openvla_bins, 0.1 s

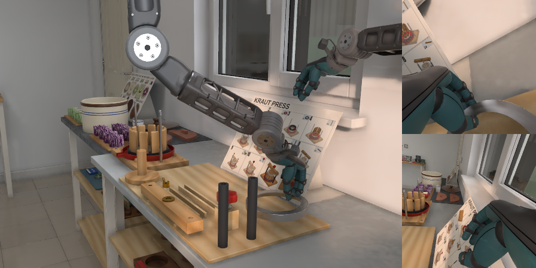R 297 -118 1198, -43 84 34, -8 -41 91, 20, tips 15 29 124, 23 64 125, 6 64 126, -10 40 66. L 251 166 1108, 0 97 23, -72 16 -68, 12, tips 15 -33 124, 24 -59 125, 6 -60 125, -10 -43 56. Base. Camera 466, 0 -97 -22

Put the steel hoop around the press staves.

128 128 128 128 128 128 53 128 128 128 128 128 128 128 128 128 128 128 128 128 118 126 127 128 129 0 128 128 128 128 128 128 128 128 128 128 128 128 128 128 128
